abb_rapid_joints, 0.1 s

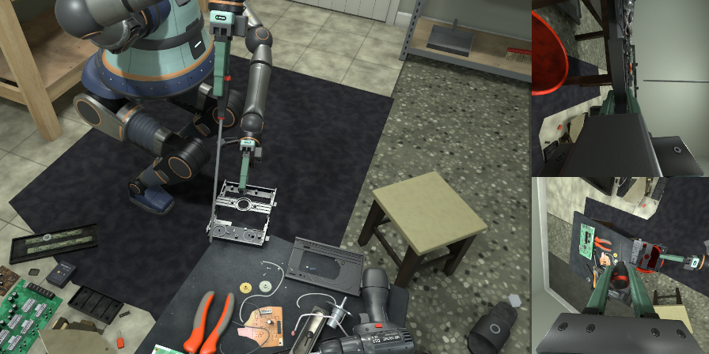R joints 143 50 -117 88 97 -115 10, 432 -398 384, 10 -41 -91, -25 87 -42, 30. L joints 58 -16 -110 49 81 18 80, 441 -316 14, 31 -94 -15, 3 -15 99, 20. Torso joints 9. Camera 766 -1006 865, -24 64 -73, 92 39 4
T_ROB_R: MoveAbsJ [143.4,49.6,-116.6,87.7,96.5,-114.8,10.0], vmax, fine, tool0;
T_ROB_R: g_MoveTo 29.7;
T_ROB_L: MoveAbsJ [58.4,-15.8,-110.2,48.8,81.4,18.3,80.2], vmax, fine, tool0;
T_ROB_L: g_MoveTo 20.1;
Set_torso [9.3];

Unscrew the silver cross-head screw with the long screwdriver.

T_ROB_R: MoveAbsJ [145.1,45.0,-118.0,81.4,106.8,-114.9,28.8], vmax, fine, tool0;
T_ROB_R: g_MoveTo 20.3;
T_ROB_L: MoveAbsJ [58.3,-15.8,-110.4,48.7,81.3,18.6,80.4], vmax, fine, tool0;
T_ROB_L: g_MoveTo 0.4;
